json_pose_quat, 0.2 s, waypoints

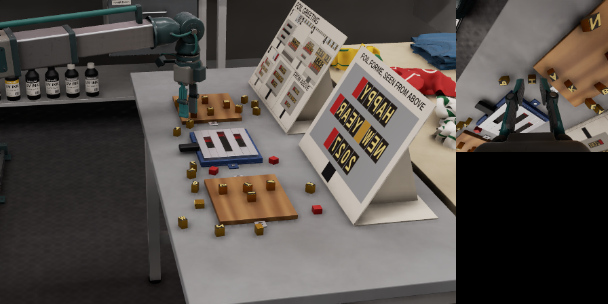R 792 157 51, 0 0 -100, 69 73 0, 30. Base. Camera 482 -1742 808, 20 89 -42, 98 -21 2
{"arm": {"position": [0.792, 0.157, 0.051], "rotation": [0.001, -0.370, -0.929, 0.002], "gripper": 0.030}, "base": [0.000, 0.000, 0.000]}

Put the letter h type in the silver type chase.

{"arm": {"position": [0.792, 0.157, 0.032]}}
